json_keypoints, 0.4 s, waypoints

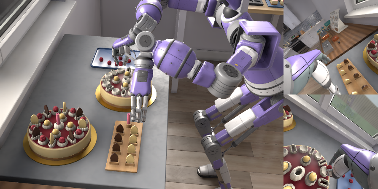R 590 21 908, 0 0 -100, 94 -34 0, 6, tips 15 32 125, 16 62 126, 6 44 70, -10 41 62. L 561 442 983, -1 0 -100, -18 -98 0, 96, tips 15 12 123, 21 -106 124, 4 -106 125, -13 -107 122. Base. Camera 678 1414 1756, -11 -80 -59, -99 10 4
{"right": {"points": [590.0, 20.4, 1028.0, 577.5, 25.3, 908.0, 601.9, 16.4, 908.0], "thumb": [15.0, 32.0, 124.7], "index": [15.7, 62.2, 125.5], "middle": [6.5, 43.6, 69.8], "ring": [-10.2, 40.7, 61.7]}, "left": {"points": [561.2, 442.1, 1103.0, 549.9, 385.1, 983.1, 571.3, 499.1, 983.0], "thumb": [15.1, 12.0, 123.1], "index": [21.1, -105.7, 124.2], "middle": [4.0, -106.2, 125.3], "ring": [-12.5, -106.9, 121.5]}, "base": [0.0, 0.0, 0.000]}

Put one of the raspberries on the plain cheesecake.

{"right": {"points": [589.6, 22.0, 1013.3, 580.0, 25.9, 893.3, 598.8, 19.1, 893.2], "thumb": [15.2, 36.9, 123.6], "index": [16.2, 57.5, 124.4], "middle": [6.4, 43.5, 69.6], "ring": [-10.2, 40.2, 62.4]}, "left": {"points": [561.2, 442.2, 1103.0, 549.9, 385.2, 983.0, 571.3, 499.2, 982.9]}}
